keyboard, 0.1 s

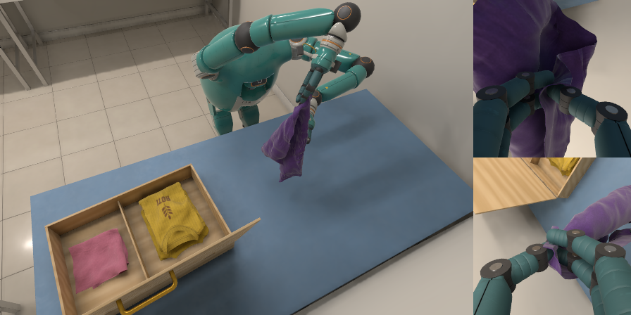R 219 533 581, -38 75 -55, 21 65 73, 0, tips 0 0 141, 12 3 143, -12 5 146. L 257 788 617, -40 16 -90, 91 -1 -41, 0, tips 0 3 142, 12 -6 145, -12 -6 144. Base. Camera 1030, 4 82 57, 100 -5 0

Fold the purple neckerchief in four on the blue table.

-
